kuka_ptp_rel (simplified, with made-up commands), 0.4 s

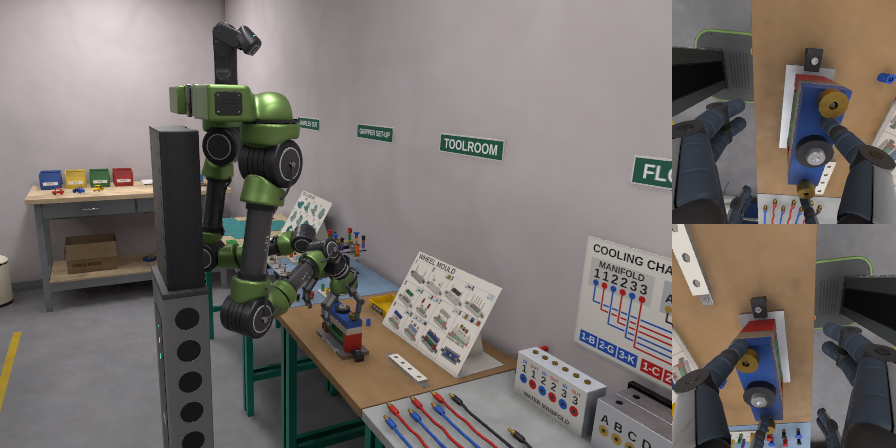R joints -32 -20 130 -21 -75 -148, 355 -94 994, 0 1 -100, -100 1 0, 83, tips 0 -49 146, 12 50 147, -12 50 146. L joints -38 -18 128 -23 -77 -145, 355 61 993, 0 1 -100, 100 -1 0, 82, tips 0 49 146, 12 -50 147, -12 -50 147. Torso joints 762. Base. Camera -321 -1433 1660, 42 88 -24, 90 -43 2

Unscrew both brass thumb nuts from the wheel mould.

R: PTP_REL {A1 -0.13, A2 3.24, A3 -2.56, A4 0.05, A5 -0.65, A6 -0.09}
R: GRIP(85.3)
R: SET_thumb({thumb_x 0.0, thumb_y -1.0, thumb_z 0.0})
L: PTP_REL {A1 4.10, A2 1.28, A3 -0.95, A4 2.27, A5 1.03, A6 -3.87}
L: GRIP(84.7)
SET_base({forward 0.5, left 0.2, turn_left 0.04})
